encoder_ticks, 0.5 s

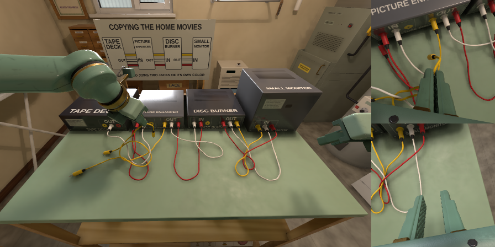R joints 136 90 -109 134 113 -100 75, 427 -378 174, 45 -1 -89, 0 -100 1, 22. L joints 126 43 -112 115 -111 69 -157, 529 142 151, 37 -22 -90, -50 -87 0, 2. Torso joints 270. Base. Head 0 41. Camera 179 0 452, 75 0 -66, 0 -100 0
3591,3069,807,3567,3333,914,2896,22,3486,2541,770,3353,787,2835,267,2,270,0,0,2048,2048,2519

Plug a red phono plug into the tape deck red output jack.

3591,3069,806,3567,3333,915,2895,22,3463,2495,775,3391,741,2826,354,0,270,0,0,2048,2047,2518
